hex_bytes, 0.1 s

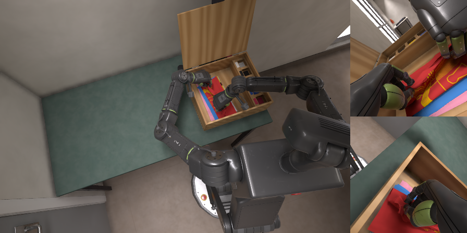R 225 1131 435, 26 96 11, -90 28 -34, 0, tips 18 51 119, 21 63 124, 5 43 123, -12 51 122, -28 53 109. L 142 1134 575, 26 96 8, -91 27 -32, 0, tips 19 -50 120, 29 -57 126, 5 -46 123, -12 -47 122, -27 -49 110. Base. Camera 1194, -3 95 32, 100 3 0

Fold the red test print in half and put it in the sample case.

7FF7DA822800800800FFF8008008008008008008008008008008008008008008008017EC81D800800800FFC800800800800800800800800800800800800800800800800800800
